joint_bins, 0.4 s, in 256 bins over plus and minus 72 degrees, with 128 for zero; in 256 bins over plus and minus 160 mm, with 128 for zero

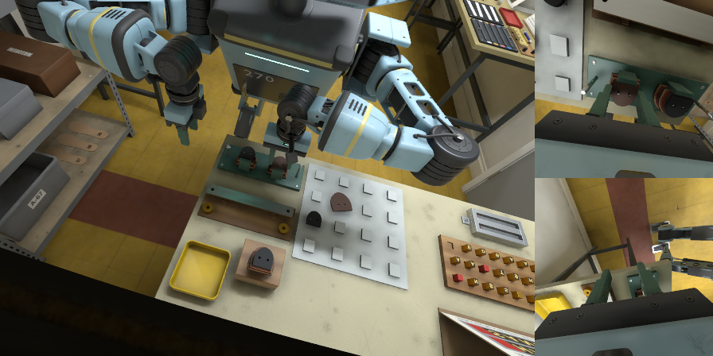R joints 133 46 -90 132 -78 91 -4, 374 -167 110, 0 0 -100, -100 0 0, 46. L joints 126 28 -92 132 93 -88 103, 342 81 58, 0 2 -100, 0 -100 -2, 42. Torso joints 331. Base. Camera 794 61 650, -55 0 -84, -23 96 15

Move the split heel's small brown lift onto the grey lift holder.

128 128 128 128 128 128 128 106 132 129 133 127 135 125 125 77 128 128 128 128
